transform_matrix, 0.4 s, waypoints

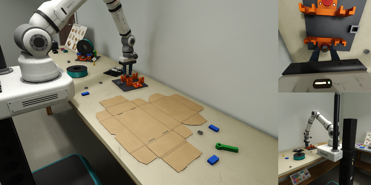R 584 75 863, 0 0 -100, -100 -3 0, 35. Base. Camera -55 -822 1294, 57 68 -46, 78 -62 5
matrix: 0.035 -0.999 -0.005 0.584 -0.999 -0.035 0.000 0.075 -0.001 0.005 -1.000 0.863; gripper: 0.035
base: 0.000 0.000 0.000

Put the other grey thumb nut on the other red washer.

matrix: 0.182 -0.983 -0.002 0.567 -0.983 -0.182 0.001 0.102 -0.001 0.002 -1.000 0.893; gripper: 0.038
